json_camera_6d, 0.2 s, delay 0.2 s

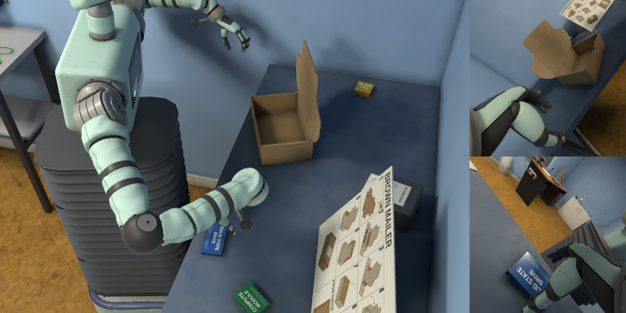R -51 198 1410, 6 70 71, -99 -7 15, 81, tips 13 -10 103, 18 89 104, 3 89 105. L 5 -373 1830, 20 75 63, -88 -15 45, 46, tips 12 -10 104, 17 -69 106, 4 -69 105. Base. Camera 1173, -4 -71 -70
{"right": {"position": [-0.051, 0.198, 1.410], "rotation": [-0.153, 0.712, -0.685, -0.987, -0.070, 0.148], "gripper": 0.081, "thumb": [0.013, -0.010, 0.103], "index": [0.018, 0.089, 0.104], "middle": [0.003, 0.089, 0.105]}, "left": {"position": [0.005, -0.373, 1.830], "rotation": [-0.433, 0.648, -0.626, -0.878, -0.148, 0.455], "gripper": 0.046, "thumb": [0.012, -0.010, 0.104], "index": [0.017, -0.069, 0.106], "middle": [0.004, -0.069, 0.105]}, "base": [0.000, 0.000, 0.000]}

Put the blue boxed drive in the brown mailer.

{"right": {"position": [-0.052, 0.203, 1.416], "rotation": [-0.154, 0.704, -0.693, -0.987, -0.071, 0.148], "gripper": 0.081, "thumb": [0.013, -0.006, 0.104], "index": [0.018, 0.084, 0.105], "middle": [0.003, 0.083, 0.105]}, "left": {"position": [0.005, -0.373, 1.829], "rotation": [-0.434, 0.649, -0.626, -0.878, -0.148, 0.455], "gripper": 0.046, "thumb": [0.013, -0.010, 0.105], "index": [0.018, -0.068, 0.106], "middle": [0.004, -0.068, 0.105]}, "base": [0.000, 0.000, 0.000]}
